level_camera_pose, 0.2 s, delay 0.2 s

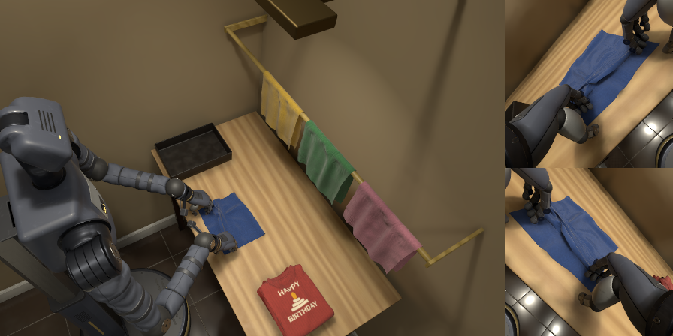R -65 1430 637, -7 100 -7, 73 10 68, 33, tips 15 23 124, 21 71 126, 4 71 125, -12 71 122, -28 73 109. L -162 1430 801, -9 100 -3, -96 -10 -26, 33, tips 15 -23 124, 21 -71 125, 4 -71 125, -12 -71 122, -28 -73 109. Base. Camera 2248, 3 81 59, 100 -4 0
R484857409493600493573510568033t500500500i500500500m500500500r500500500l500500500 L460858450491600497404490474033t500500500i500500500m500500500r500500500l500500500 B500500500

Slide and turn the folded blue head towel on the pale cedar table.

R478858406492599493573511568033i500499500r500501500 L455858448490599497404490474033i500500499l500499500
